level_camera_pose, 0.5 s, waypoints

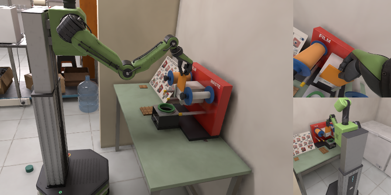R 253 427 1214, 2 100 4, 98 -3 22, 0, tips 14 39 124, 23 53 125, 5 54 125, -10 43 56. Base. Camera 775, 3 44 90, 100 -8 0
R563607553502600504598497522000t500500500i500500500m500500500r500500500 B500500500

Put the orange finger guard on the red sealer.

R563614554504600503597496524001t503521491i498488495m500488493
